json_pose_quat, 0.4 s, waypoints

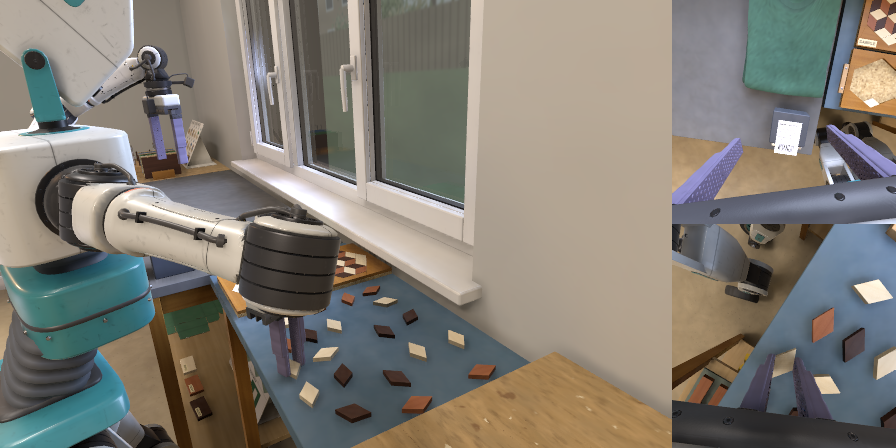R 280 -295 18, 0 0 -100, 99 14 0, 28. L 400 347 316, 0 0 -100, 0 -100 0, 128. Base. Camera -97 -848 505, 64 69 -33, 72 -69 -6
{"right": {"position": [0.280, -0.295, 0.018], "rotation": [0.000, 0.657, 0.754, -0.001], "gripper": 0.028}, "left": {"position": [0.400, 0.347, 0.316], "rotation": [0.000, 1.000, 0.000, 0.000], "gripper": 0.128}, "base": [0.000, 0.000, 0.000]}

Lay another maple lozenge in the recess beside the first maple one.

{"right": {"position": [0.281, -0.291, 0.031], "gripper": 0.000}}
